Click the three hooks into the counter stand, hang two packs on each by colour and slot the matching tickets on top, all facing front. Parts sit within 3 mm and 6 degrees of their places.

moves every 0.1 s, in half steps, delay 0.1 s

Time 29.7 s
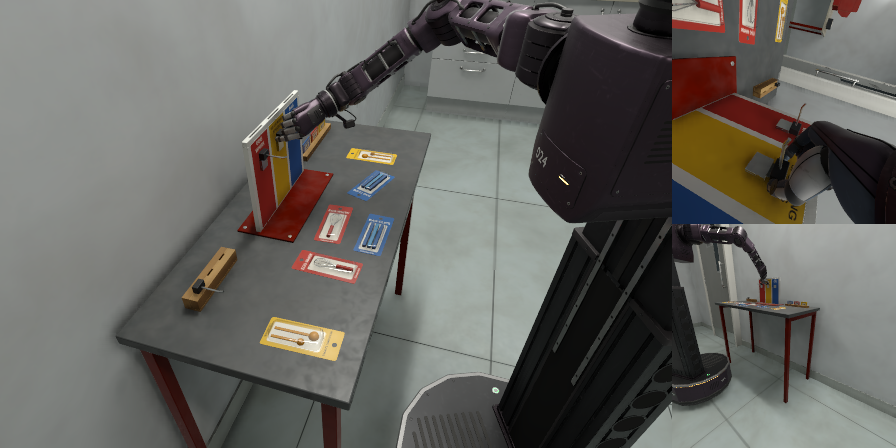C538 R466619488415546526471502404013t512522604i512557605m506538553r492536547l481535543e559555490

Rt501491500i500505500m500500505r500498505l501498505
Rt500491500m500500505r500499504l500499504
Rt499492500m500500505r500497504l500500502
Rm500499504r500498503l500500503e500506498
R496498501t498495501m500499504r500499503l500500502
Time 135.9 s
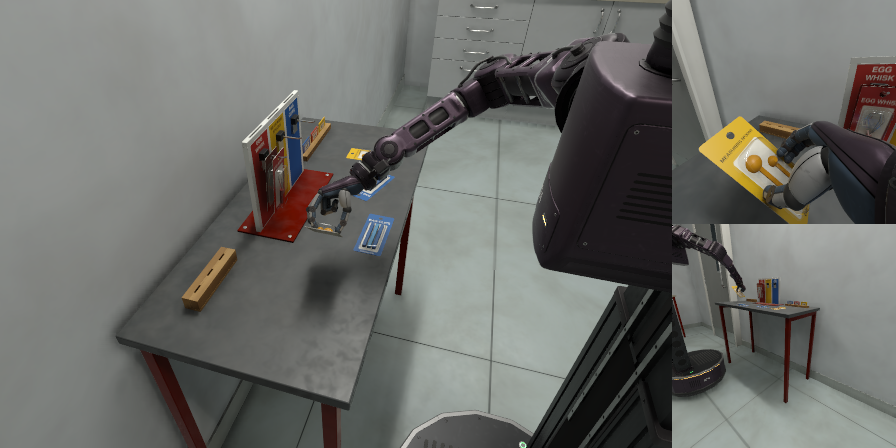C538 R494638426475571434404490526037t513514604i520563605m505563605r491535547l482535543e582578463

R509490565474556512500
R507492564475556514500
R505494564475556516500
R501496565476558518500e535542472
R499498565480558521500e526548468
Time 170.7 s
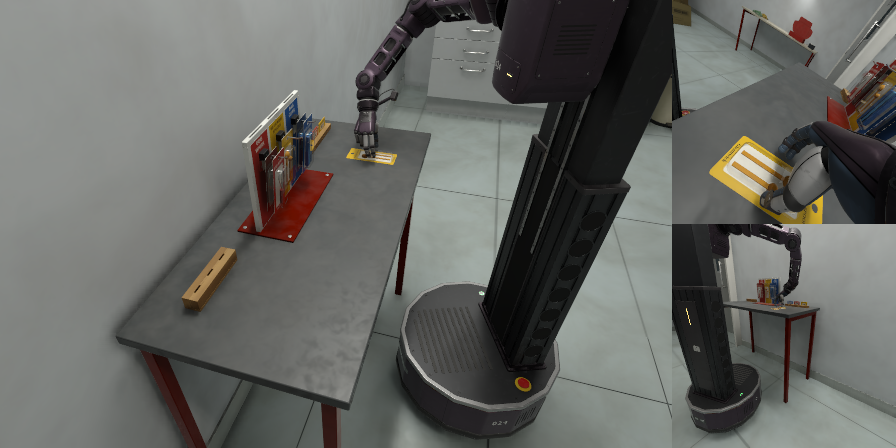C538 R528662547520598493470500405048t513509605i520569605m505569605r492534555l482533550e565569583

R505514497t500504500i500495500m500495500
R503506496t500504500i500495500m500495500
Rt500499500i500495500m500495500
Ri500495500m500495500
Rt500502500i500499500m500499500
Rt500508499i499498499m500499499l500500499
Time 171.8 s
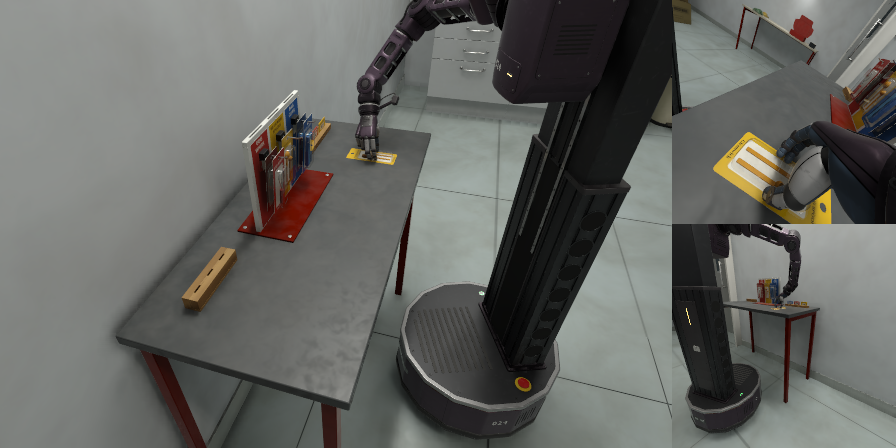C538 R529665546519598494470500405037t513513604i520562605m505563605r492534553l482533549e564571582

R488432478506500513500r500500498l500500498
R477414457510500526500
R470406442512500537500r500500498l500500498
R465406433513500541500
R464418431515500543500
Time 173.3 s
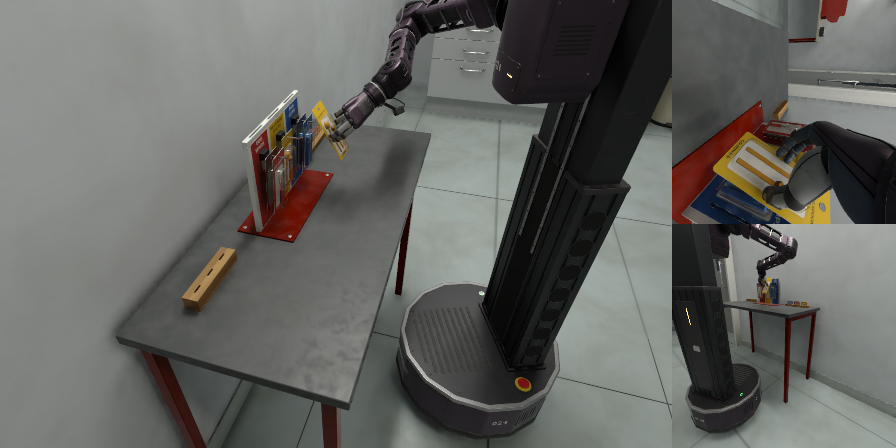C538 R498625500424560524470500405037t513513604i520562605m506563605r492535547l482535543e554579573

R455562423519500552500
R468554441515500539500
R480536462512500526500
R491520482
hold
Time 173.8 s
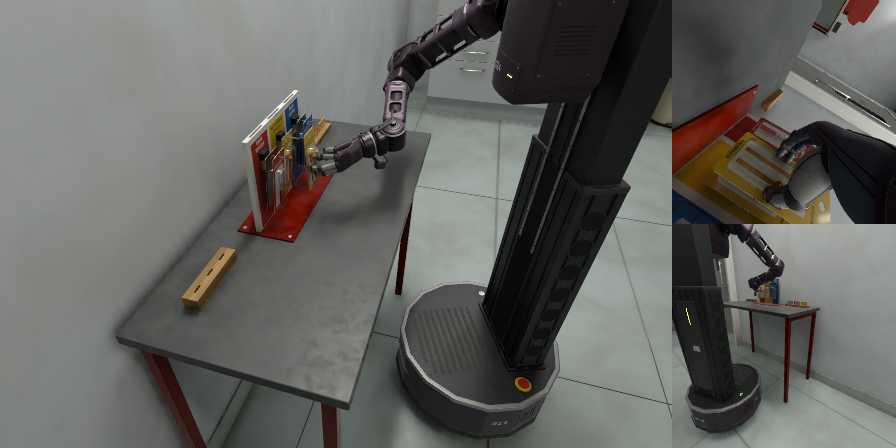C538 R486636482407521530469500405037t513513604i520562605m506563605r492535547l482535543e549600551

hold
hold
R485500505500496502500
R472502511501496504500
R467504512501498506500e490490500
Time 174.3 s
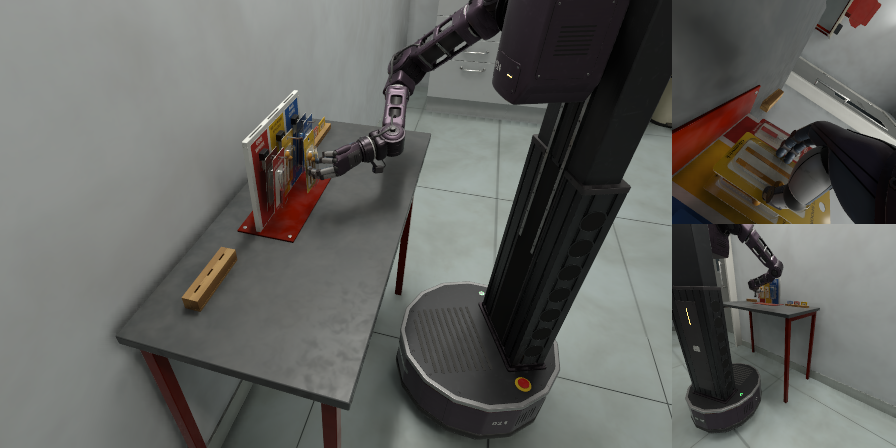C538 R485637482406520529470500405037t513513604i520562605m506563605r492535547l482535543e549600551

R468506509503498509500
R468506509503500509500
R470506509503500509500
R483502505
hold
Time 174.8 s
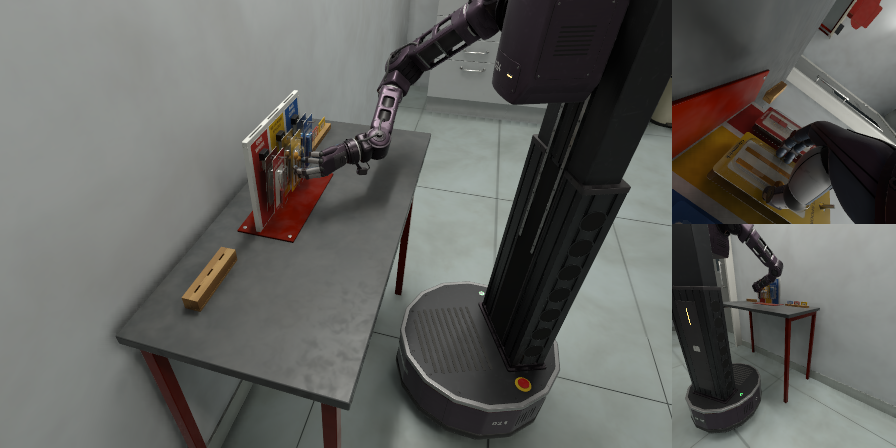C538 R477638485405513529471499404037t513513604i520562605m506563605r492535547l482535543e547600549

hold
R502500498
hold
R503504496
R503506496t501509499i499495499m499496499
Rt500503500i500498500m500498500
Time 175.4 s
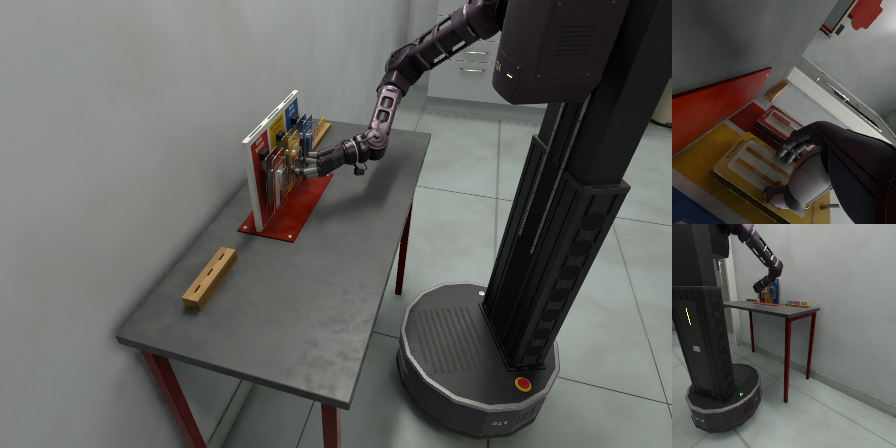C538 R475639485405512528471499404037t513513604i520562605m506563605r492535547l482535543e547600549

Rt500499500i500501500m500501500
R502500498t501497500i500503500m501503500
Rt501497500i500504500m500504500
hold
Rt500499500i500503500m500503500r500500501l500500501
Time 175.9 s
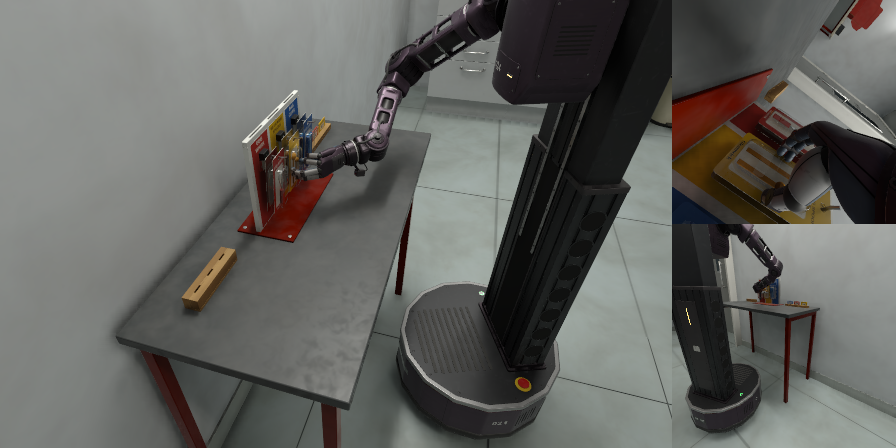C538 R475639485405512528472499404043t513510604i520565605m506566605r492535547l482535543e547600549

Rt500501500r500499503l501498502
R505498497t500499500i500504500m500504500l500499504
R524498492r500499506l500499503
R546498490500502498500t499507500i500493500m500494500r500499506l500500505
R558498516494512491500t499513500i500488500m500488500
R558498549487522479500i500488500m500488500e529494542
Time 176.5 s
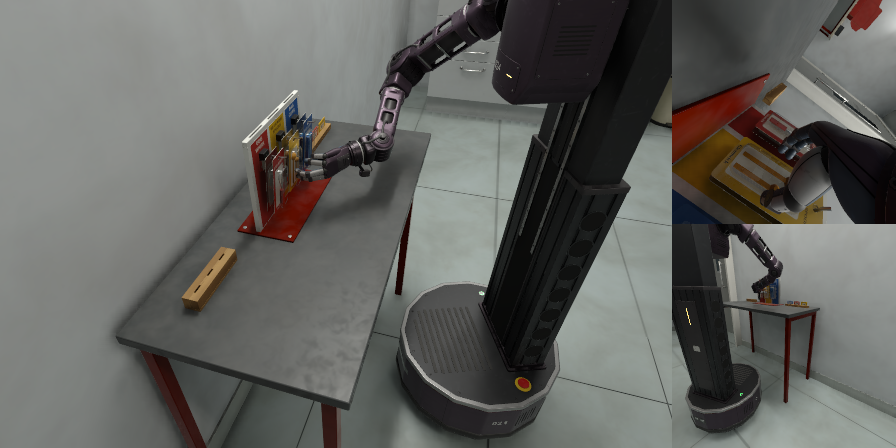C538 R480639484405512529471500404047t513510605i520568605m506569605r492534553l482533547e549601550

R548498582483530471500t500502500i499499500m500497500e530478558
R534496604480536464500t501505499i499497499m500497499r500500499l500500499e531466566
R528494615476538463500t500503500i500496500m500496500r499500500l500499500e534456571
R531494613474538465500t500504500i500495500e538450572
R535492610469538466500t500501500i500501500m499500500l500500501e543444569
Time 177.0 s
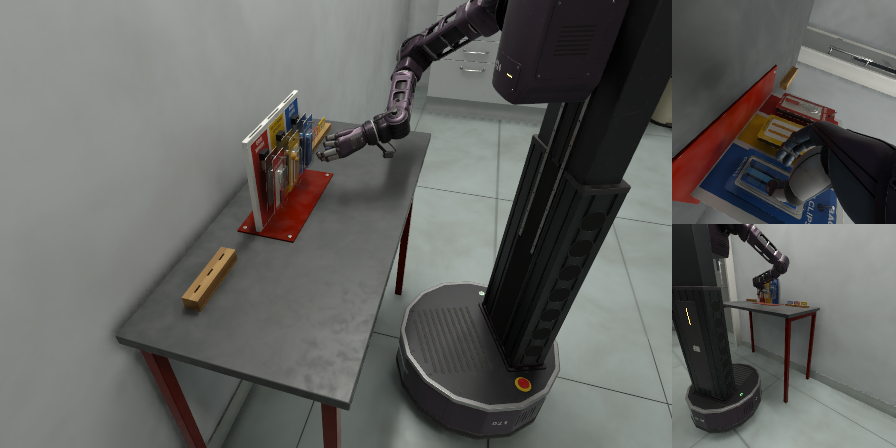C538 R492639507423542548446496416023t513522604i520557605m506558605r492534555l482533549e557595565

R542488609467538468500t501506499i500498499m500497499r500500499l500500499e549436568
R547486610465540469500t500502500i500498500m500498500r501500500l501500500e555426567
R552484607463540471500t500506498i500495499m500496499r500500499l501500499
R553482601460538473500t500508498i499494499m500495499r500500498l501500498
R554484597459538477500t500498500i500501500m500501500r500500501l500500501
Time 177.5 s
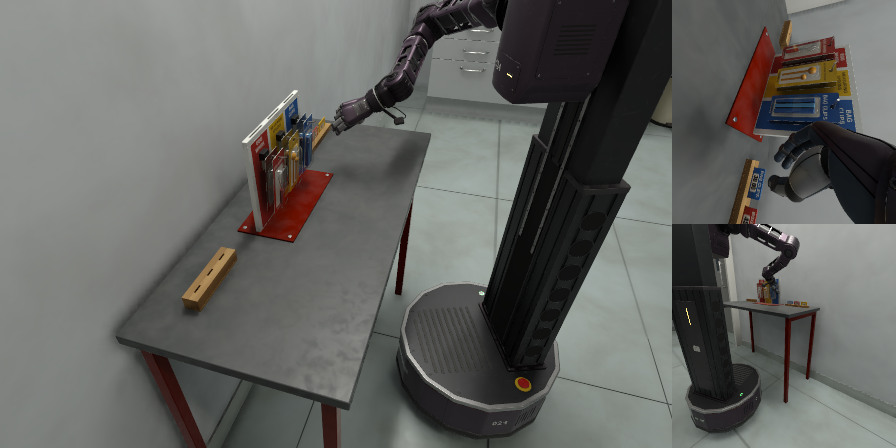C538 R504638537459576550419494442015t513526604i520553605m505553605r492533555l482533550e570577583

R548488596459538478500i500503501l500500501
R538492596457538480500t500494502
R520498595456540482500
R500506591456540486500
R474516587455538490500
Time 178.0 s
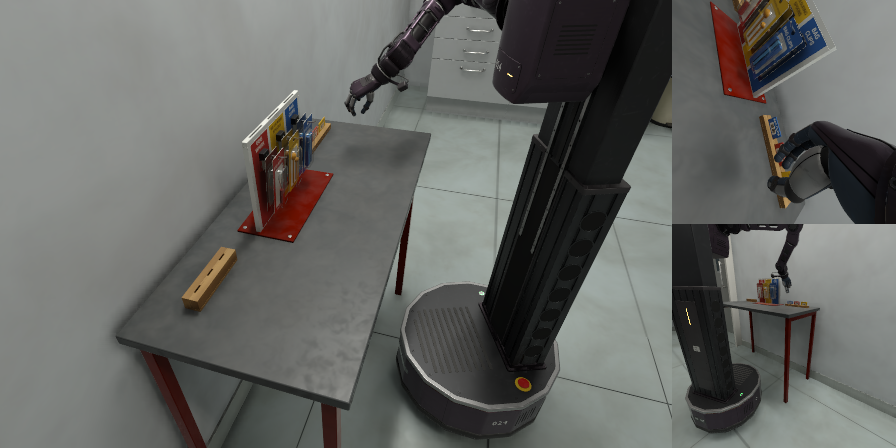C538 R516636562490597524403496476017t513524604i520554605m505554605r492533556l482533550e586555591

R453524581454536494500
R442526565462530497500
R438526550469526501500
R436526541473524501500
R434530541473524501500
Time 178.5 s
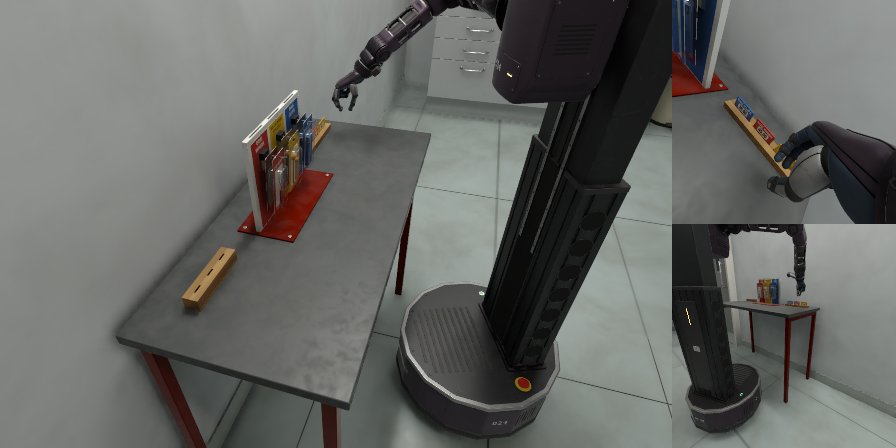C538 R505642581497599488400498507017t513524605i520554605m505554605r492533556l482533550e583559590

R431532545471526503500
R438530540473524503500
R452524528479518502500
R473514514487510502500
R489504502494504501500
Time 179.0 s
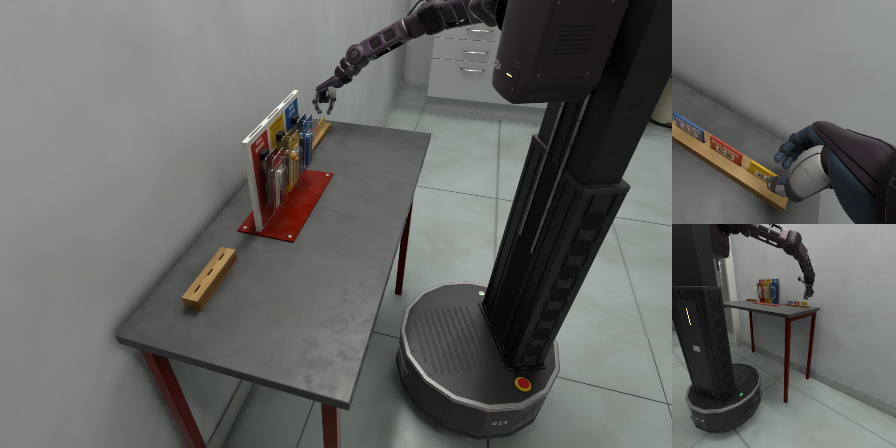C538 R488649591491594466404501528017t513524605i520554605m505554605r492533556l482533550e570576583

hold
hold
hold
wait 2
R503498496
hold
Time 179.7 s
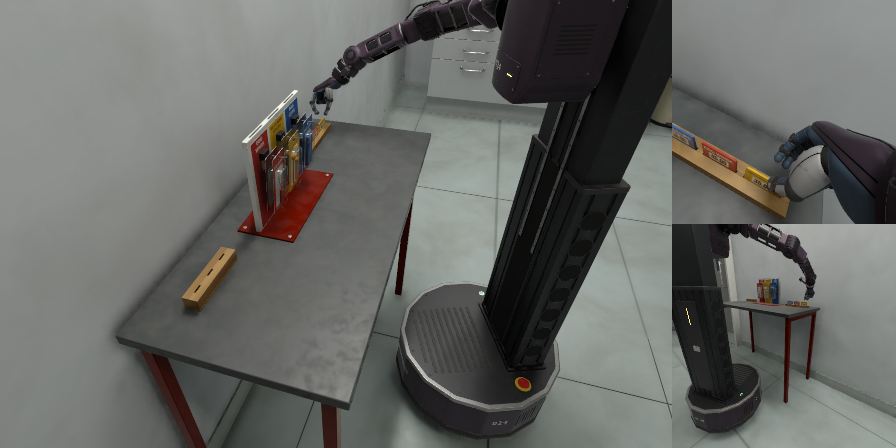C538 R486650592490593464405501530017t513524605i520554605m505554605r492533556l482533550e568578582

hold
hold
R499516492
R499532486t500506500i500495500m500496501
R499536484
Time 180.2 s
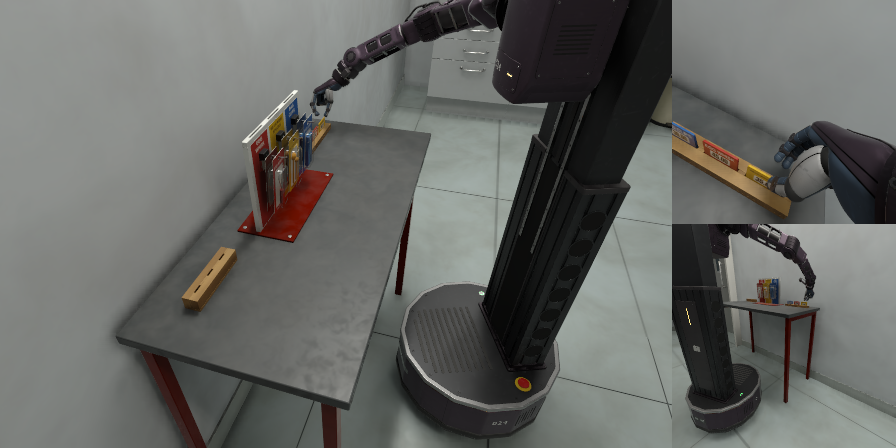C538 R486652591490593464405501530017t513524605i520554605m505554605r492533556l482533550e568579581

R498526487t500506500i500495500m500495500
R500514490t500505500i500495500m500494500
Rt500505500i500495500m500494500
Rt500505500i500495500m500495500
Ri500495500
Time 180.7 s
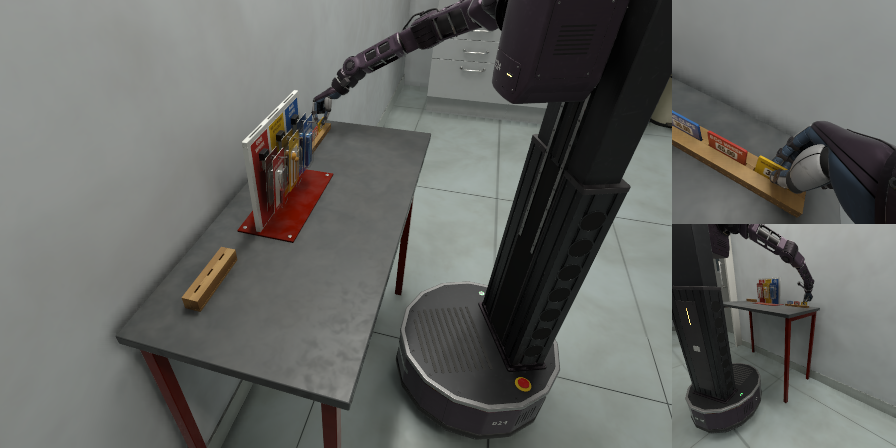C538 R486657589490593464405501530001t513532605i520546606m505546606r492533556l482533550e567583578

R500498498t500507497i499497498m500497498r500500499
Rt501512495i499495497m499495497r500500498l500500498
R500494498t502516493i498494497m499493496r500500497l501500498
R501474496
R503448492i498492497r500500497l501500498
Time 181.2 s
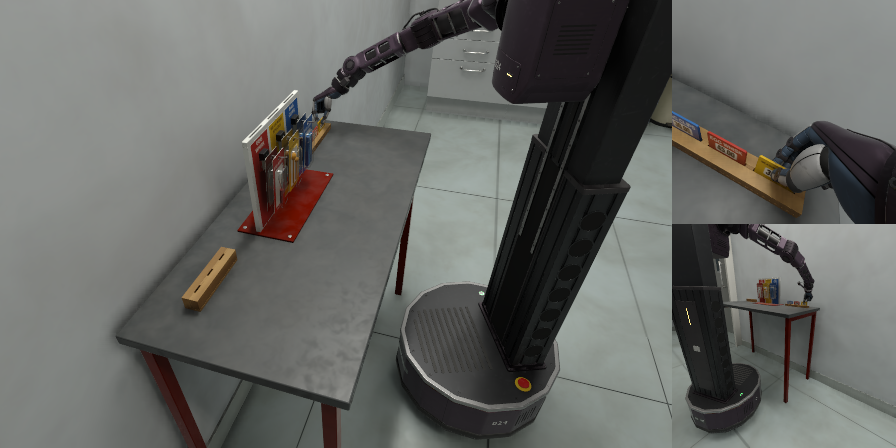C538 R486657589490593464405502530000t513534604i520546605m505545605r492533554l482533548e567583579

R511424473
R521410451r500500498l500500498
R530400434r500500498l500500498
R534396425
R534394423t501514495r500500498l500500498
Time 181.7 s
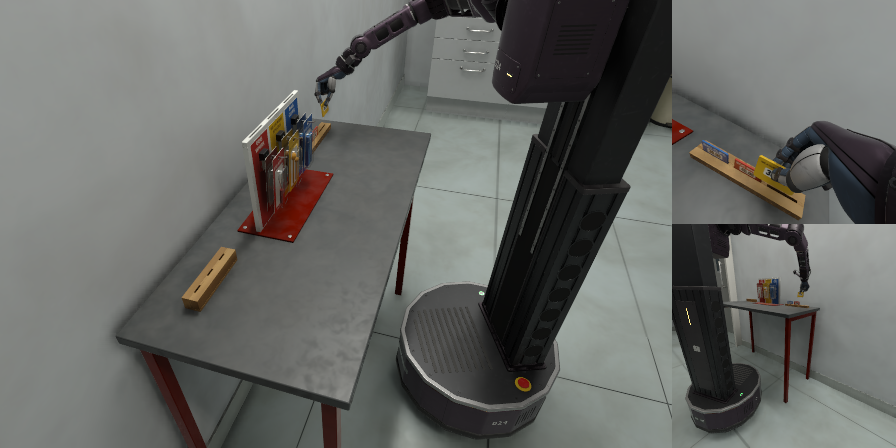C538 R491635579490593464405501530000t513534604i520545605m505545605r492533551l482533546e575565588

R530394422
R528396422
R525396419r500501499l500501499
R517398414
R512402409
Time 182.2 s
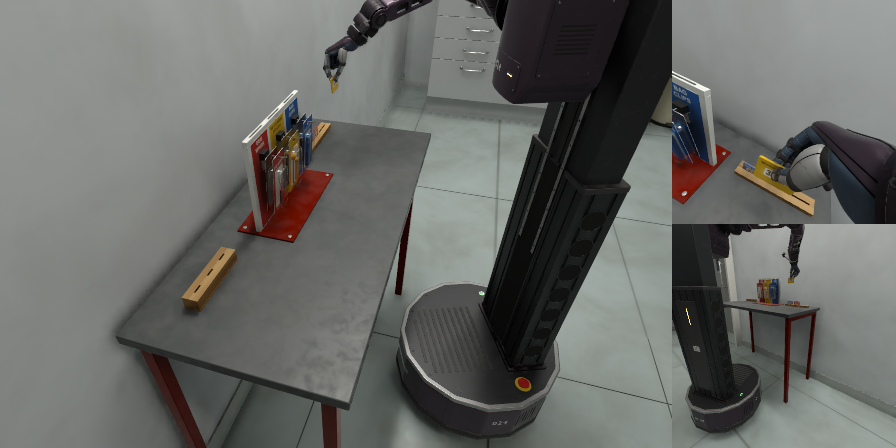C538 R498608559489593464405501530000t513534604i520545605m505545605r492534549l482533544e586552591

R505408403500500500500
R497414402t501514494r499501499l500501499
R487422400
R477434398
R466446394e388518458
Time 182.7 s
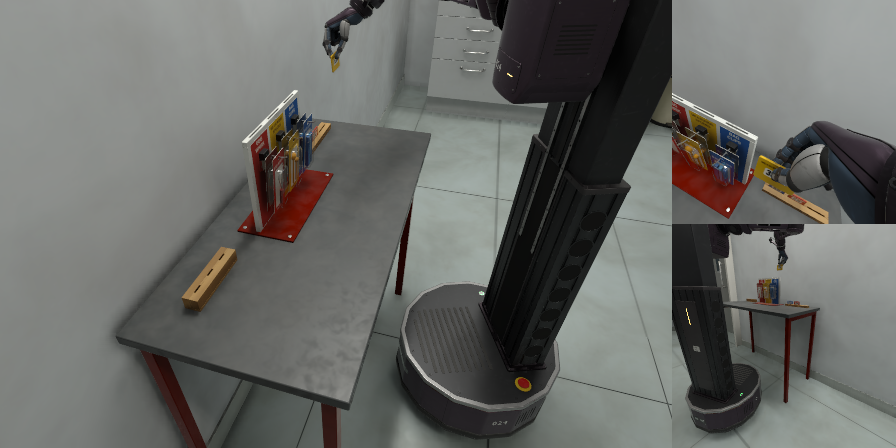C538 R498585534489593464405501531000t513534604i520545605m505545605r491535548l482535543e576554589

R455458388e385494449
R440478390500498502500r500501499e388476435
R427500396e400468431
R417526410
R410544423
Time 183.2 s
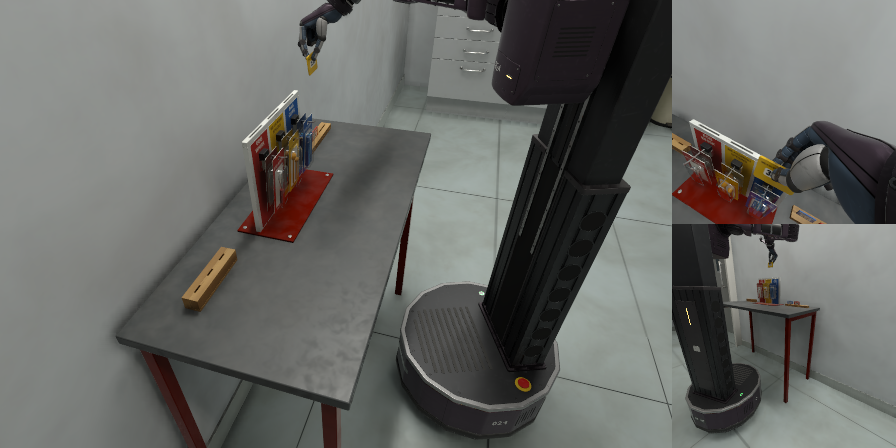C538 R483579506489593464404500530000t513534604i520545605m505545605r491535547l482535543e547553574

R414554436
R420552445502500502500e448482436
R442540459
R464522475
R484514489
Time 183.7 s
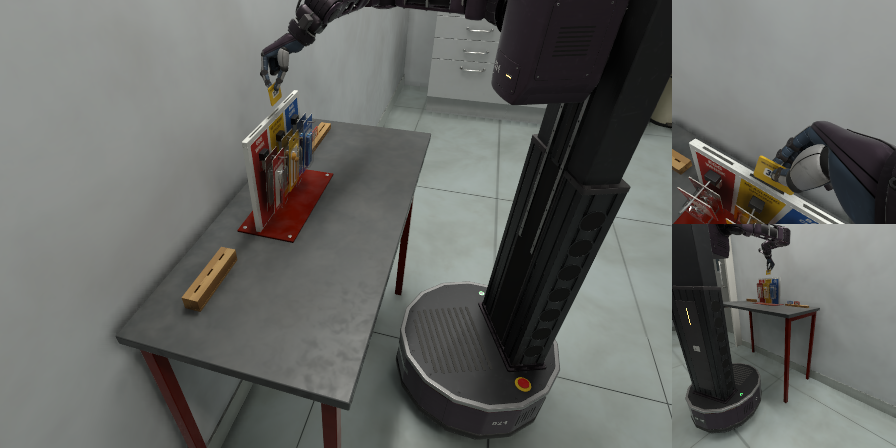C538 R463590491489593465404500529000t513534604i520545605m505545605r491536547l482535542e531552556

R494506497
R500502498
hold
hold
R509510497504502511500
R515520497507504518500
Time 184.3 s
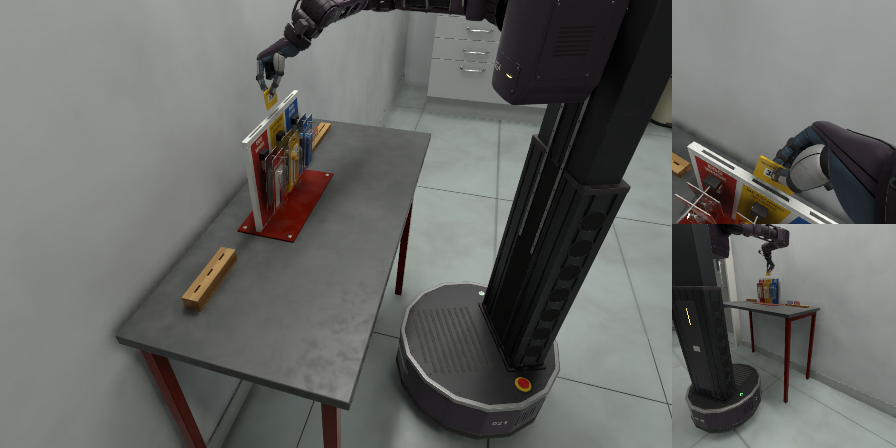C538 R461592490489593465404500529000t513534604i520545605m505545605r491536547l482535542e530553553

R511520498504502513500
R502514498
R498510500
R498508500
R500508500
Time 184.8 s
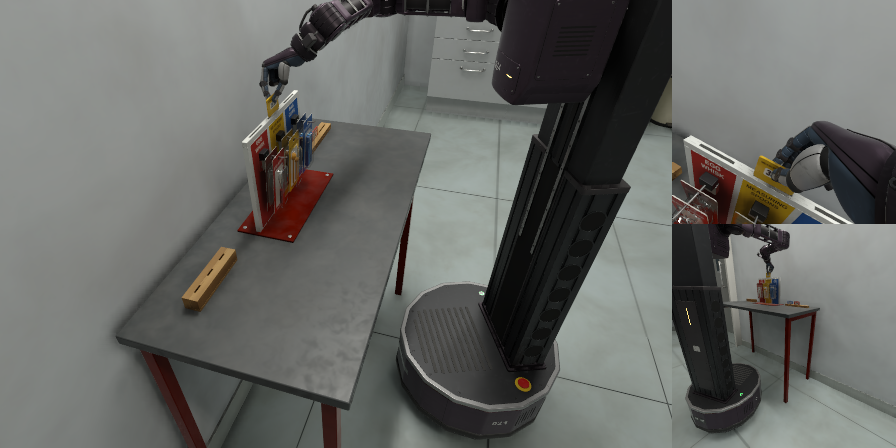C538 R462596490481592467405491531000t513534604i520545605m505545605r491536547l482535542e530556554

R502506498
hold
R503500496
hold
hold
R502504498
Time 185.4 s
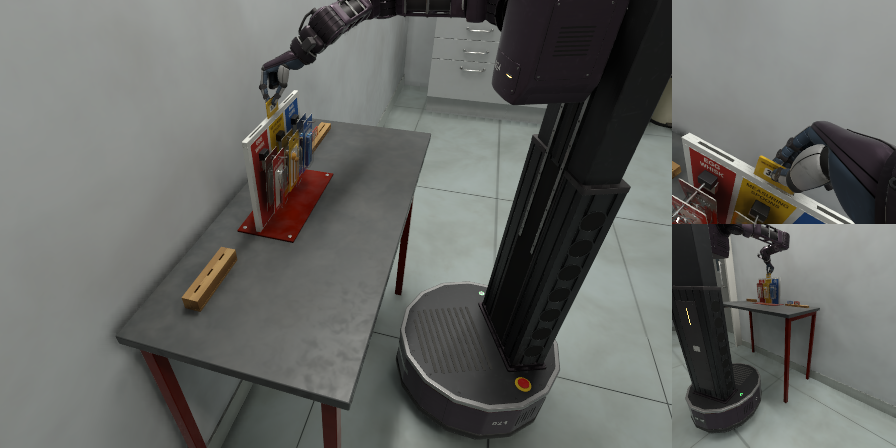C538 R462598490481593467405491531000t513534604i520545605m505545605r491536547l482535542e530557554

R502510498
R502510498
hold
R502500498
hold
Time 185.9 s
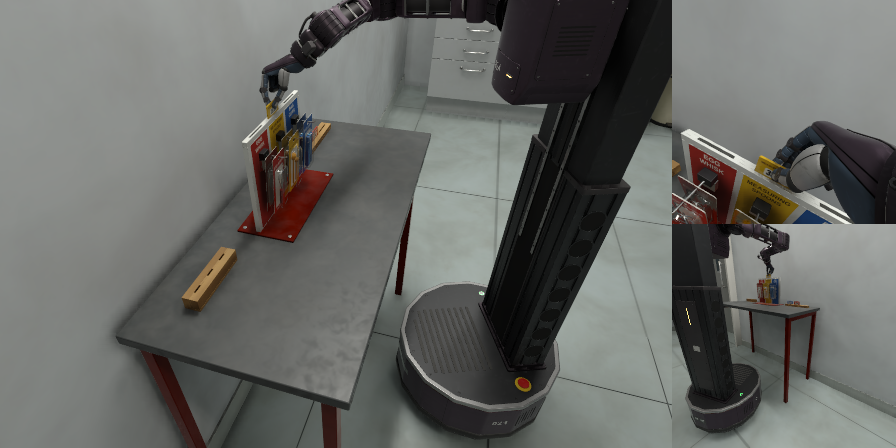C538 R462600490481593467405491531000t513534604i520545605m505545605r491536547l482535542e530558554

hold
Rt501511496i499493497m500495497
Rt500504499i500498499m500498499
Rt500499500i500501500m500501500
Rt500497500i500504500m500503500
Rt500495500i500505500m500505500
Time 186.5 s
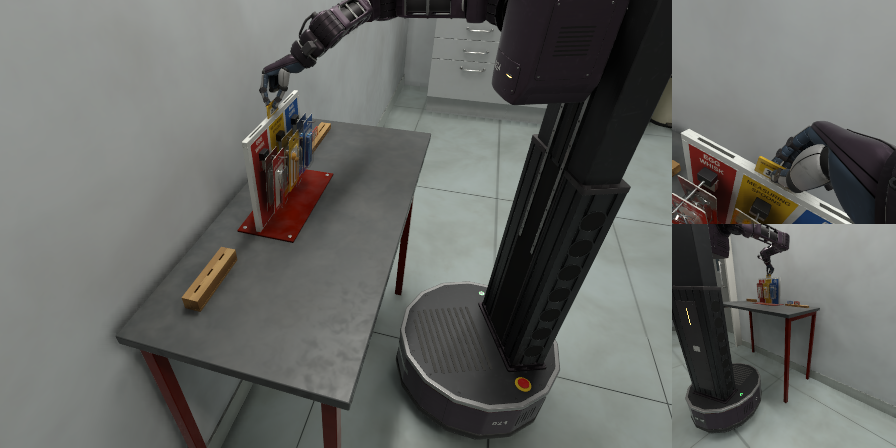C538 R462599490481593467405491531001t512533605i520546605m505546605r491536547l482535542e530558554

Rt500493500i500507500m500507500r500500503l500499501
Rt500495500i500505500m500505500r500499503l500499504
Ri500502500r500498506
R503496496t500497500i500502500m500502500r500500504l501499505
R503482496m500502500r500500502
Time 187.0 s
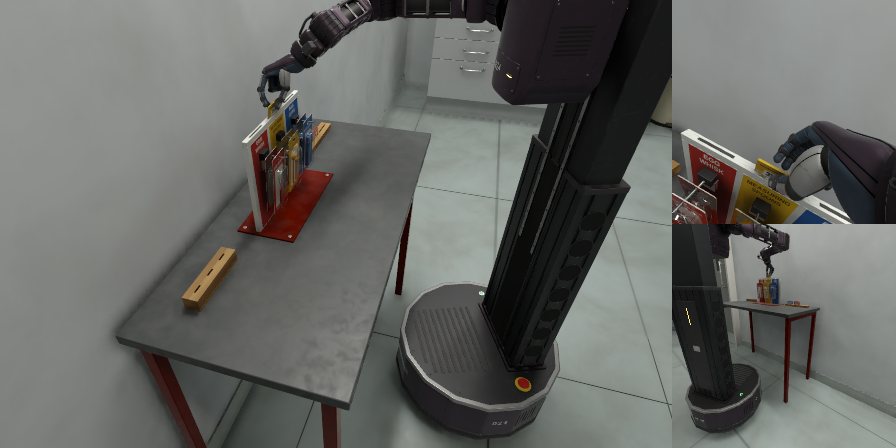C538 R462599490481593467405491531014t512526605i520553605m505553605r492534550l482534545e530558554

R502468498r500500502l501499503
R502464498
R502468498502500500500r500500502
R502480498
Rr500500501
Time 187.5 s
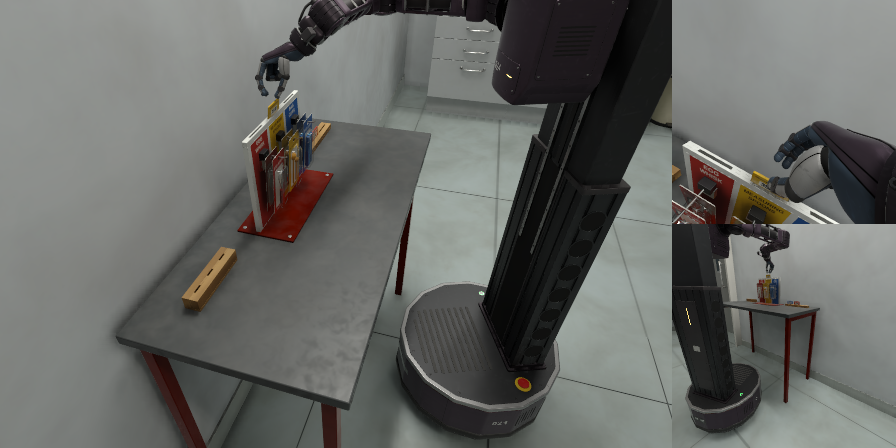C538 R462592490480593468405490531018t512524605i520554605m505555605r492534554l482532550e530555554

hold
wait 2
R502516498e500500500
R502532498t500505500i500495500m500495500
R502534498
R502526498t500505500i500495500m500495500
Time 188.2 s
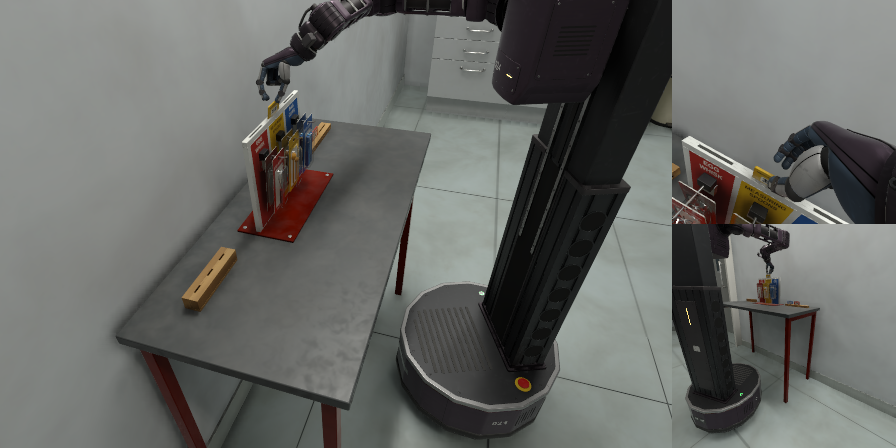C538 R462597490480593468405491531014t512526605i520552605m505553605r492534555l482532550e530556554

R503514496t500505500i500495500m500495500
Rt500505500i500495500m500495500
R502500498t500505500i500494500m500495500
R500500500t500505500i500495500m500495500
Rt500503499i499498499m500499499
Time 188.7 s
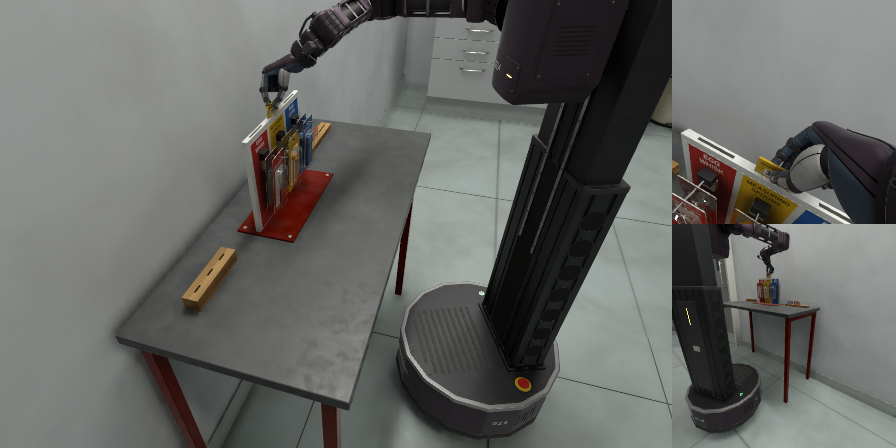C538 R462599490480593468405490531001t512532605i521545606m505546606r492534555l482532550e530558554

Rt501509496i498496497m500497497r500500499l500501499
Rt502515493i498494496m500495496r500500498l500500498
Rt502515494m499494497
Ri498493497r500500498l501500498
Rm499494497r500500498l501501498
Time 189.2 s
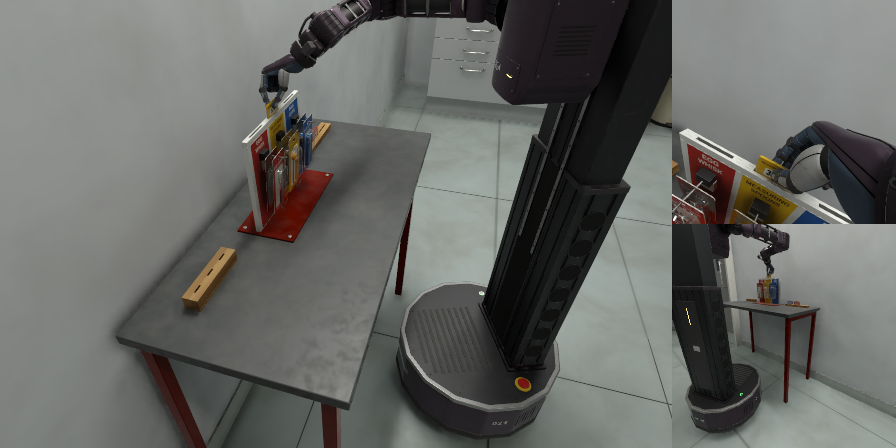C538 R462600490480593468405491531000t513534604i520545605m505545605r492534553l482532548e530558554

R500498498t501510496i498494498m500495498l501500499
Rt501503499i500498499m500498499r500500501l500500501
Rt500499500i501501500m500501500
Rt500497500i501503500m500503500
Rt500495500i501505500m500506500
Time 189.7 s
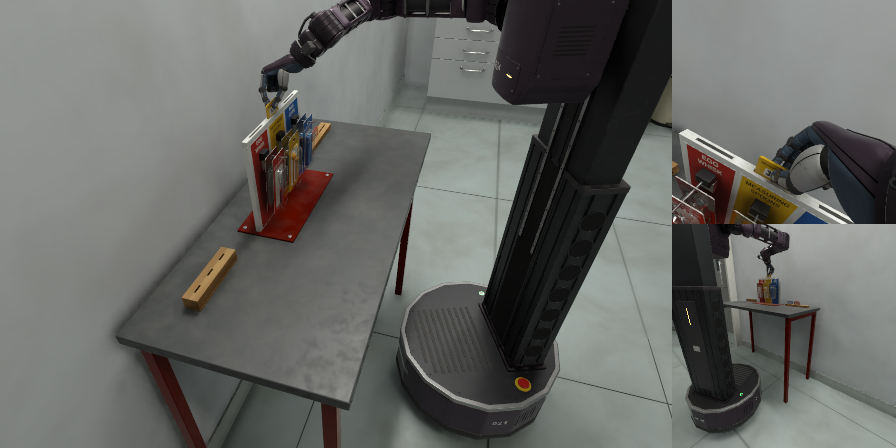C538 R462599490480593468405491531001t512532604i520546605m505546605r492534553l482533548e530558554

Rt500494500i500506500m500506500r500500501l500500501
Rr500500502
Rl500500502
R502496498t500497500i499503500m501503500
R502482498
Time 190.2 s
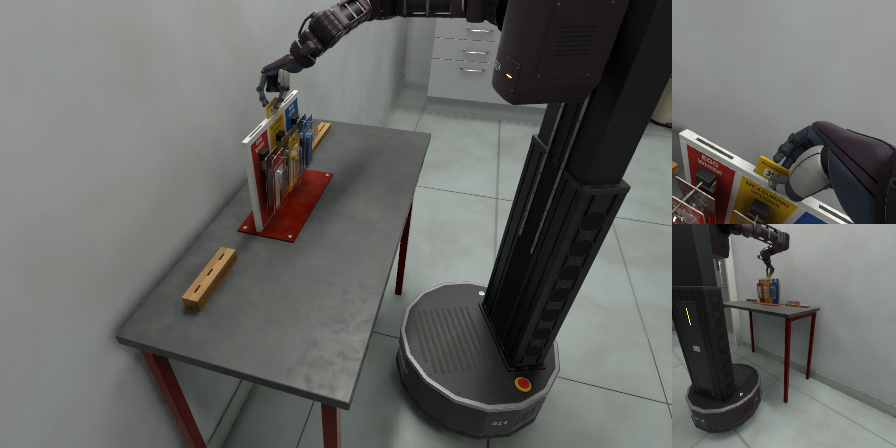C538 R462599490480593468405491531013t512526604i520553605m505552605r492534555l482533549e530558554

R502468498
R503464496
R503468496
R502478498
R502492498
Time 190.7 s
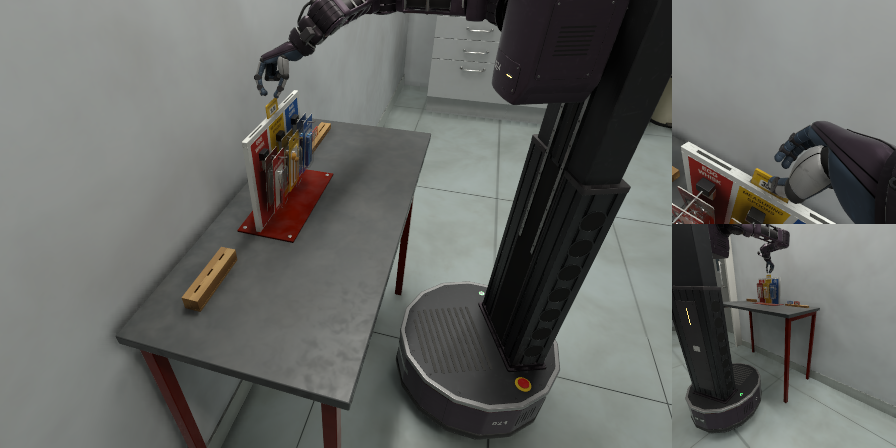C538 R462592490480593468405490531018t512524604i520555605m506555605r492534555l482533550e530555554

hold
hold
R496496524
R489492553498500498500
R485492587
R485498607499500496500
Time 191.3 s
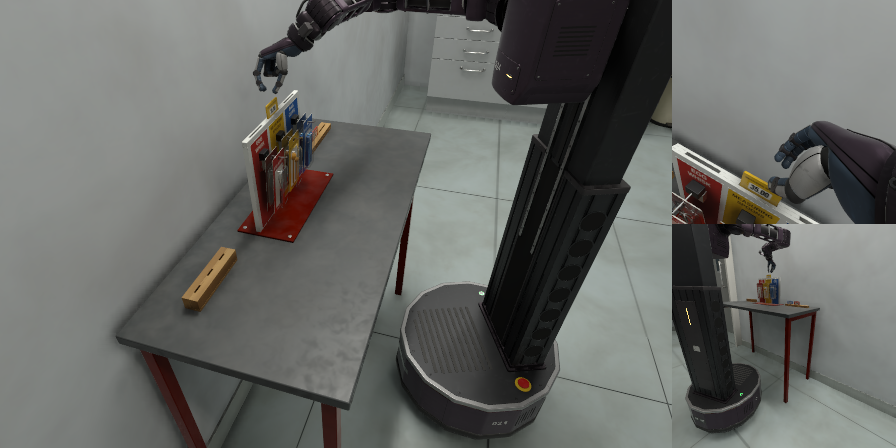C538 R460591496481593468405491531018t512524604i520555605m506555605r492534555l482533550e532554557

R489516616499500496500e545494555
R496534611499500496500
R508552601498500498500
R517566588498500498500
R524580580499500496500
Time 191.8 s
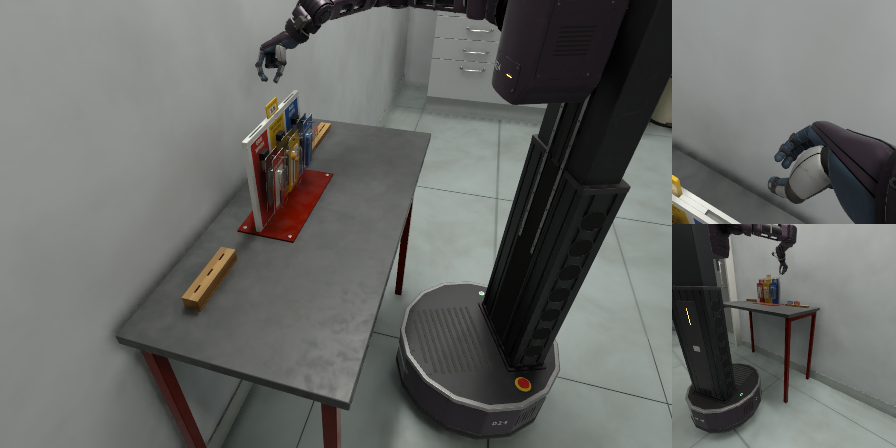C538 R458598525484593466405495530018t512524604i520555605m506555605r492534555l482533550e543555571

R529590574
R535598565498500498500
R537602557498500498500
R540604550e523528510
R541604544500500498500e517528505
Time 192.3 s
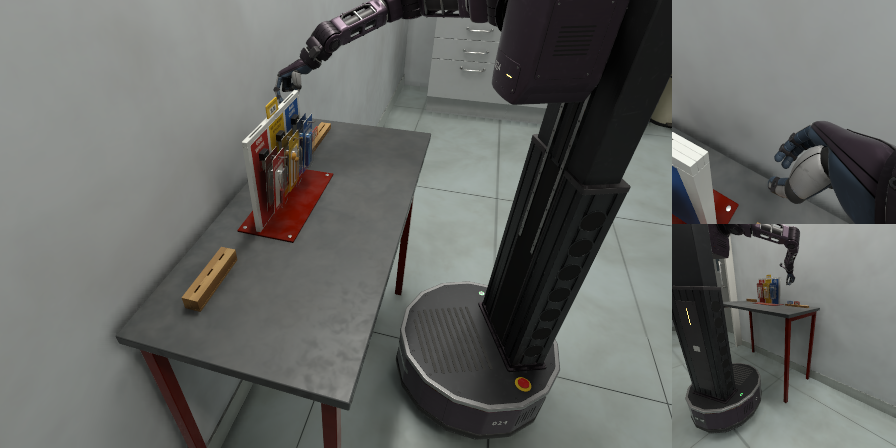C538 R465622544487593464405499530018t512524604i520555605m506555605r492534555l482533550e553564578

R542602540e514530502
R536592535498500498500
R528570527
R519546518
R511522508
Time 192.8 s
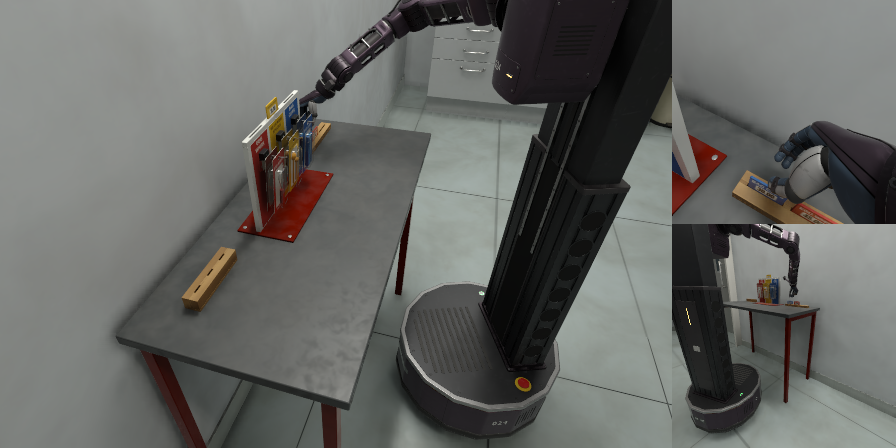C538 R475647555489592463405501530018t512524604i520555605m506555605r492534555l482533550e557571578

hold
hold
hold
R498516489
R497532485502500500500t500504500i500496500m500496500
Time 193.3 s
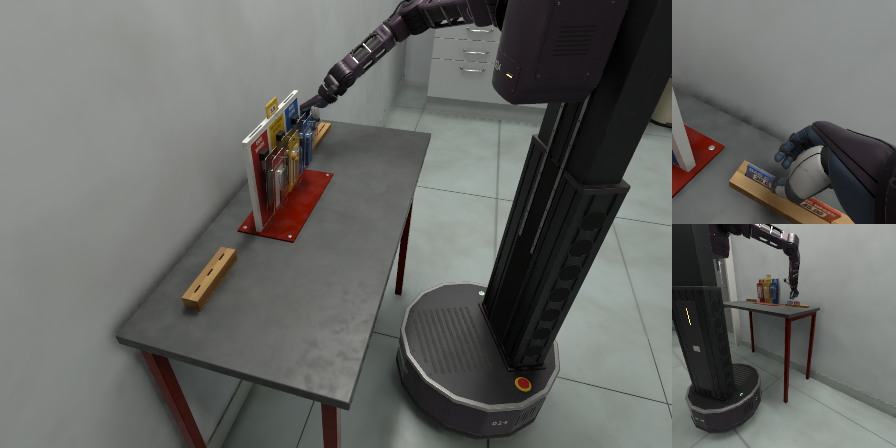C538 R476651556489592464405500530018t512524604i520555605m506555605r492534555l482533550e557572578

R497534483
R498526487t500504500i500496500m500495500
R499514492t500504500i500496500m500495500
Ri500496500m500495500
Rt500503500i500496500m500495500
